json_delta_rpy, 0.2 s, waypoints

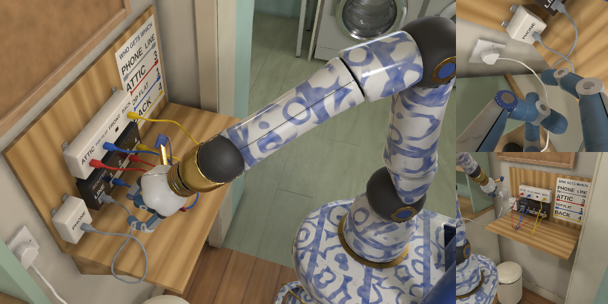R 537 214 203, 70 10 -71, -70 -13 -70, 31, tips 0 28 103, 18 10 146, -18 11 147. Base. Camera 223 568 827, 22 -65 -73, -95 -33 0

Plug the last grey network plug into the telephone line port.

{"arm": {"position": {"x": -41.8, "y": 1.1, "z": 31.6}, "rotation": {"roll": 0.3, "pitch": 1.2, "yaw": 2.4}, "index": {"index_x": -0.6, "index_y": -0.5, "index_z": -1.7}, "middle": {"middle_x": 0.1, "middle_y": 0.0, "middle_z": 0.0}}}
